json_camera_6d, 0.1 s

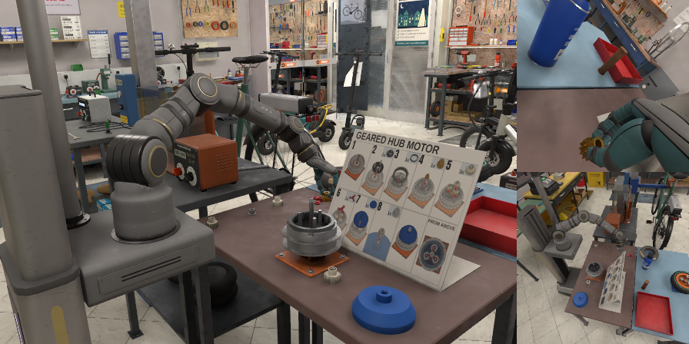R 204 60 1293, 5 95 29, 91 8 -41, 10, tips 12 27 104, 17 50 105, 3 49 105. Base. Camera 520, -4 -96 -29
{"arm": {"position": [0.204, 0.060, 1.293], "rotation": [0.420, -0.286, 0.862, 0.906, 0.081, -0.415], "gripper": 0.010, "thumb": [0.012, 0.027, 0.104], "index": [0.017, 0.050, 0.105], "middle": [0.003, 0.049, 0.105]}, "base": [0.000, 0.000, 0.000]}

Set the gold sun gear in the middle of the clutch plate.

{"arm": {"position": [0.179, 0.012, 1.257], "rotation": [0.451, -0.274, 0.849, 0.891, 0.093, -0.444], "gripper": 0.000, "thumb": [0.014, 0.038, 0.100], "index": [0.017, 0.041, 0.102], "middle": [0.003, 0.046, 0.104]}, "base": [0.000, 0.000, 0.001]}
